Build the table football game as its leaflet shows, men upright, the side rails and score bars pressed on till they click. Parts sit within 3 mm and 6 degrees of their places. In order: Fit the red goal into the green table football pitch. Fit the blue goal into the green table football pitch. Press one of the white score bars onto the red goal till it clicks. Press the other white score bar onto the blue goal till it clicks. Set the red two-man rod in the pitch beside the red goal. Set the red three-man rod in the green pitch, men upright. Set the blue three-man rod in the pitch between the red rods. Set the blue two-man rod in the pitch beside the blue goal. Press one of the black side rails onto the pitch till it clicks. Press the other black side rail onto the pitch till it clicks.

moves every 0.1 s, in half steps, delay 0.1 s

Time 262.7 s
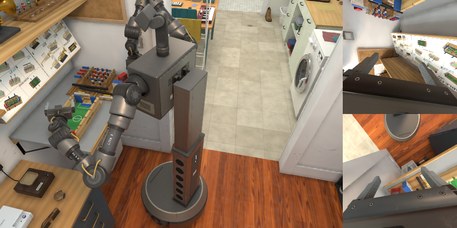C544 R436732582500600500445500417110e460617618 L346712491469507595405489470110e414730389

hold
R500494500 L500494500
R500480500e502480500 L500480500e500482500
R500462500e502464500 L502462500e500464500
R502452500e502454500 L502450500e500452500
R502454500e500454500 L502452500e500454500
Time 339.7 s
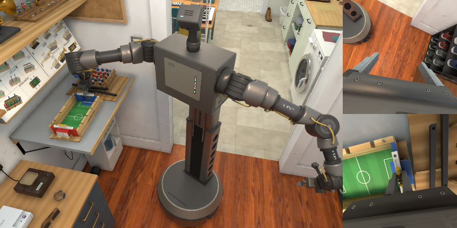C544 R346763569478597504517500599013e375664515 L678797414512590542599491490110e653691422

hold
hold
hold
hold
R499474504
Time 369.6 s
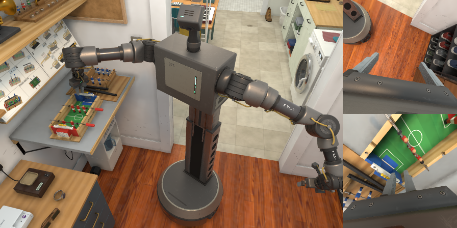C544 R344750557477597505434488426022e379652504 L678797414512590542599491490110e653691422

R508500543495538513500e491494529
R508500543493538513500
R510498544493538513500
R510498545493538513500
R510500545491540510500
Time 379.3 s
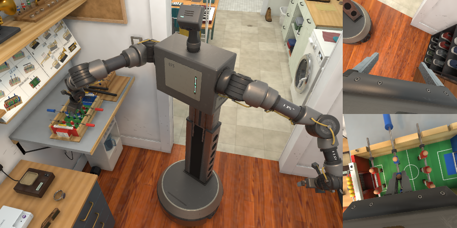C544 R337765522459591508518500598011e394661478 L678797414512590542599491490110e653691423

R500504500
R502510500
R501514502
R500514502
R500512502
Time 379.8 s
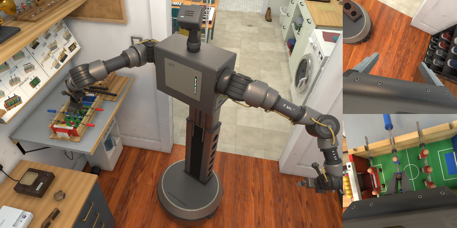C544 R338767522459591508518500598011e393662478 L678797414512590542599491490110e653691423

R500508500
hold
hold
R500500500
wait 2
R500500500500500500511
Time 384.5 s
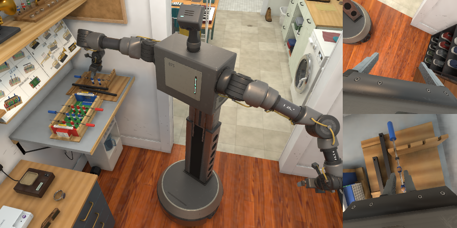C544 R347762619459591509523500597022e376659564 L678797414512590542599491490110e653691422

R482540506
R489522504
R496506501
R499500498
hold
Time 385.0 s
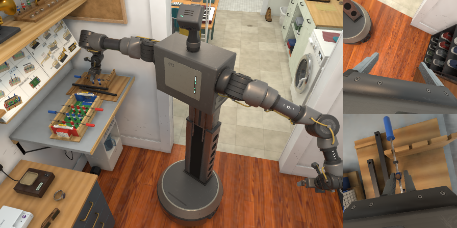C544 R344769620459591509523500597022e377663568 L678797414512590542599491490110e653691422

hold
R500500500500500500478
hold
R500500500
hold
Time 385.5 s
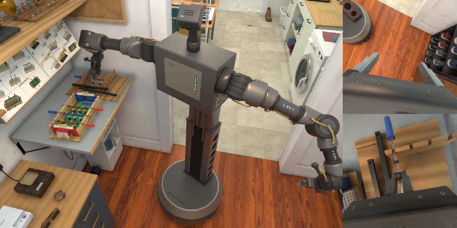C544 R344769620459591509523500597011e377663568 L678797414512590542599491490110e653691422

hold
hold
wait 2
R500478500
R500452500
R499424496
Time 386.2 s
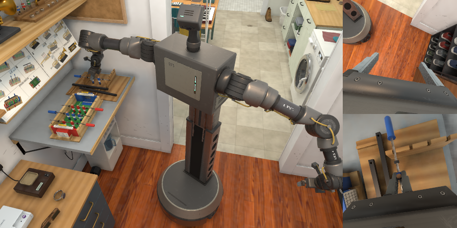C544 R344766620459591509523500597011e377663568 L678797414512590542599491490110e653691422

R499408487500498500500
R498406467
R495418443500498500500
R488446419500498500500
R486474402500496500500
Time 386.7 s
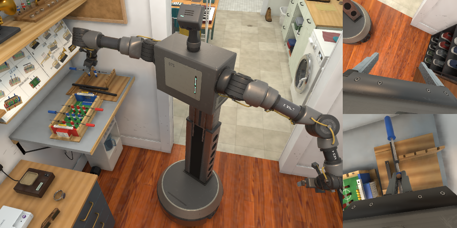C544 R343745611459591509522500598011e375652555 L678797414512590542599491490110e653691422

R487492392
R487498390
R487500390500498500500
R488500392e511484408
R487502392500496500500
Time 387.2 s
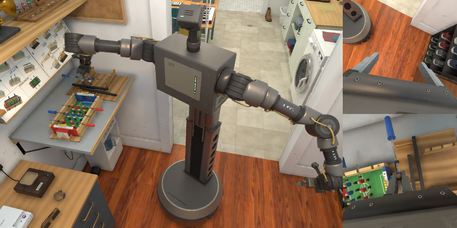C544 R340743584458591508519500598011e374647530 L678797414512590542599491490110e653691422

R486506394
R489526401
R490548413
R493572443
R494584472
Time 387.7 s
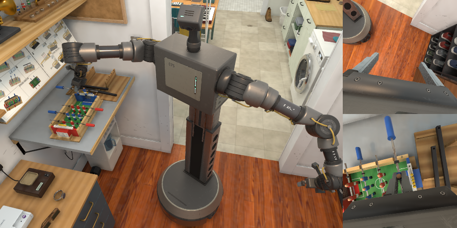C544 R337750560458591508518500598011e378649508 L678797414512590542599491490110e653691423

R497576493498498500500
R500556502
R501530502500500500500
R502510500
hold
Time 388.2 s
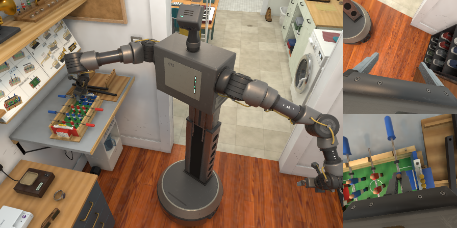C544 R336765558459591507518500598011e378662506 L678797414512590542599491490110e653691422

R500500498
hold
hold
hold
hold
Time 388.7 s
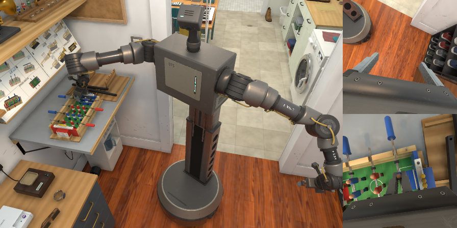C544 R336765558459591507518500598011e378662506 L678797414512590542599491490110e653691422

R502504500
R502512500501500502500
R502514500
R500514500
R500510500
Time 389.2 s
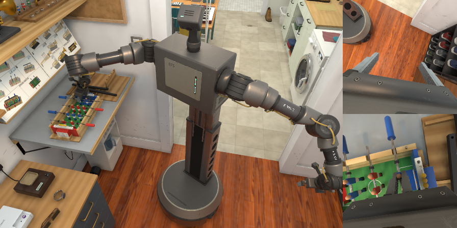C544 R337767558458590508518499598011e378664505 L678797414512590542599491490110e653691422

R500508500
hold
hold
hold
R500502502500500500511
hold
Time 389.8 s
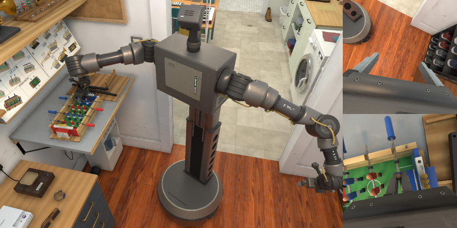C544 R337768558458591508518499598011e378665506 L678797414512590542599491490110e653691422

hold
hold
hold
hold
R502474500
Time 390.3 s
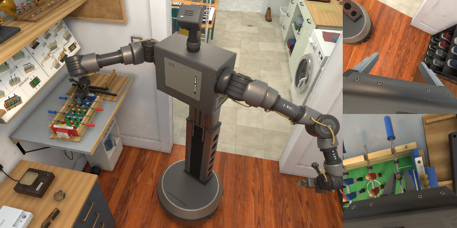C544 R337769558458591508518500598022e378666506 L678797414512590542599491490110e653691422

R505446503500500502503
R519422517e500432508
R539418534500502502500e497430522
R561434556501504502500e493444537
R574460569501504502500e489464555
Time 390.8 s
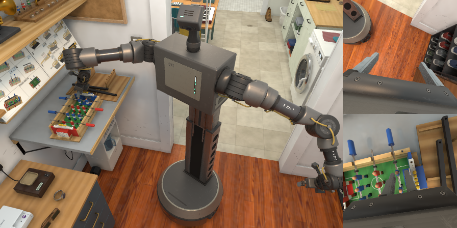C544 R341755561457590508518500598025e378654507 L678797414512590542599491490110e653691422

R581484577501504502500
R582498579501504502500
R579514582501504502500
R569528580501504502500
R543554572499504504500
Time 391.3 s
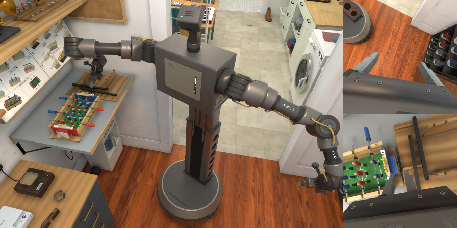C544 R360751580455589511522499598025e374650527 L678797414512590542599491490110e653691423

R513574559499504504500
R489572537
R482554516
R485530505500500500500
R494512501
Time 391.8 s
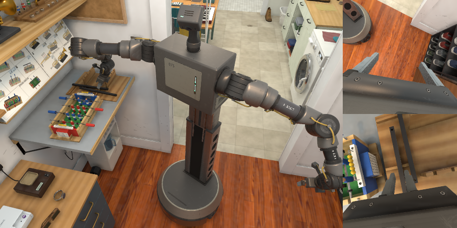C544 R364766593454588512524499597025e373662544 L678797414512590542599491490110e653691423

R500502500
hold
hold
hold
hold
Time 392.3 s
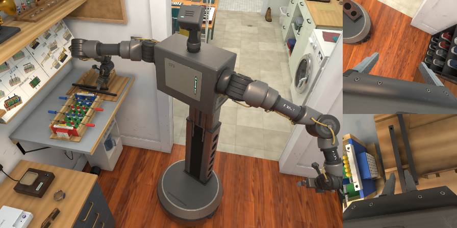C544 R363767593453588512524499597025e373663544 L678797414512590542599491490110e653691423

R491516502
R485534505e502518509
R480542508
R480538508
R485526505
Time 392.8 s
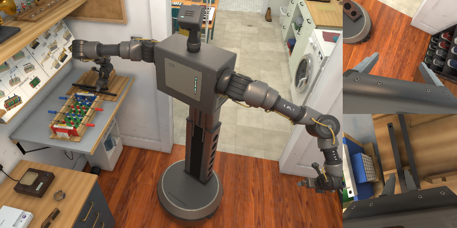C544 R361773593453588512524500597025e373666546 L678797414512590542599491490110e653691423

R493514503
R498504500
hold
hold
R500500500500500500475
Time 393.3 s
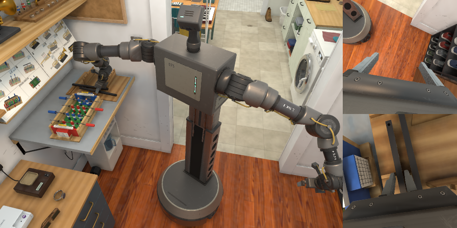C544 R358777594453588512524499597025e373669546 L678797414512590542599491490110e653691423

hold
hold
hold
hold
hold
R500476500
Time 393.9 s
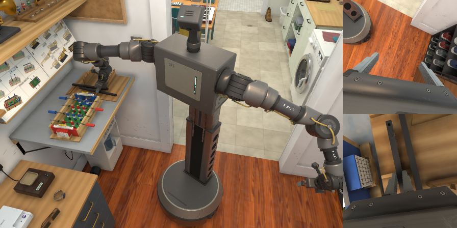C544 R358777594453588512524499597015e373669546 L678797414512590542599491490110e653691423

R500450500
R500420498
R500404492
R500406473498488500500
R500426455498476500500
